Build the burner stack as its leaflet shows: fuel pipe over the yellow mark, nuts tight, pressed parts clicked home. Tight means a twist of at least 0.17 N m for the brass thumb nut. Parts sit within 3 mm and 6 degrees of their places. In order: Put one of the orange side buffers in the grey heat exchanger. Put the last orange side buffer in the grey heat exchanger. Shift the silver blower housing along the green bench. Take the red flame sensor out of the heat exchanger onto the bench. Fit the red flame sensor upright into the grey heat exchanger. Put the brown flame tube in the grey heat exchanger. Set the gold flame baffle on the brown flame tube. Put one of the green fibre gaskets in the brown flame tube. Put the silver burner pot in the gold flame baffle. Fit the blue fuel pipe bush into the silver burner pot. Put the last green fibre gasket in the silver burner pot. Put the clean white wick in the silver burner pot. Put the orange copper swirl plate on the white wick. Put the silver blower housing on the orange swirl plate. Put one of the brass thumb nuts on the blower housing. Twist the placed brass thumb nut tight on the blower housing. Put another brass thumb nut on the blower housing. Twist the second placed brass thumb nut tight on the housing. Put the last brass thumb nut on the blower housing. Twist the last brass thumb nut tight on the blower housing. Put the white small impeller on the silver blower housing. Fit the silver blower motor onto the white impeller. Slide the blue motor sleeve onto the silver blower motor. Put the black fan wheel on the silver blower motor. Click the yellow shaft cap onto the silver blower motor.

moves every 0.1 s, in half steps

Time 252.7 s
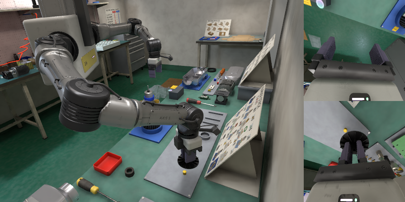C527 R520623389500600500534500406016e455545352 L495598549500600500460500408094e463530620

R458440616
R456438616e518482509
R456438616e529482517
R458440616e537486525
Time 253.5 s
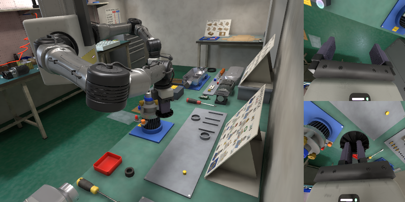C527 R502598436501600500534500406016e468538361 L496598549500600500460500408094e463530620

R458438616
R458440616e569478580
R456442614e567474588
R456440614e563474592
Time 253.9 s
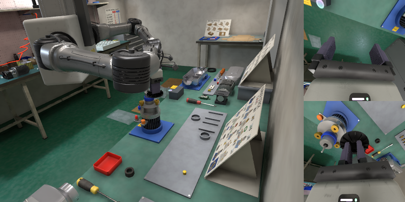C527 R493585459501600500534499406016e481534376 L496598549500600500460500408094e463530620

R458444610e558474596
R464458597
R469476581
R482500549
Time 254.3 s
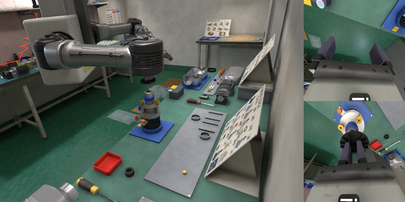C527 R486578478500600500534500406016e492530396 L496598549500600500460500408094e463530620

R493522518
R498522502
hold
hold
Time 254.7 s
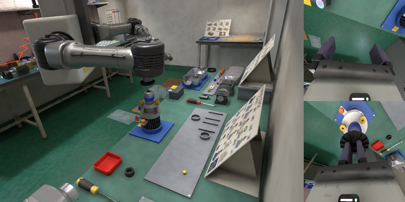C527 R485581479500600500534500406016e492532398 L495598549500600500460500408094e463530620

hold
hold
R500504498
R500508498
R500510498
